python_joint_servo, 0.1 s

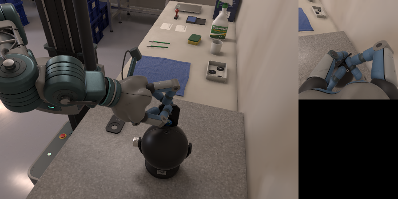R joints -22 -27 31 73 -71 29 89, 290 589 213, -52 67 -54, 85 49 -22, 0, tips 0 -14 160, 21 0 124, 0 1 148, -21 0 124. Torso joints 530. Camera 687 641 594, -72 -19 -66, -28 96 3
arm.servo_j([-0.384, -0.474, 0.546, 1.274, -1.233, 0.499, 1.552])
arm.gripper.move(0.000)
arm.move_thumb(0.000, -0.014, 0.160)
arm.move_index(0.021, 0.000, 0.124)
arm.move_middle(0.000, 0.001, 0.148)
arm.move_ring(-0.021, 0.000, 0.124)
torso.move(0.530)

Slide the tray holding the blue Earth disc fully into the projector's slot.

arm.servo_j([-0.378, -0.484, 0.547, 1.294, -1.217, 0.492, 1.527])
arm.move_thumb(0.000, 0.012, 0.144)
arm.move_index(0.021, 0.000, 0.125)
arm.move_middle(0.000, -0.012, 0.140)
arm.move_ring(-0.021, 0.000, 0.125)
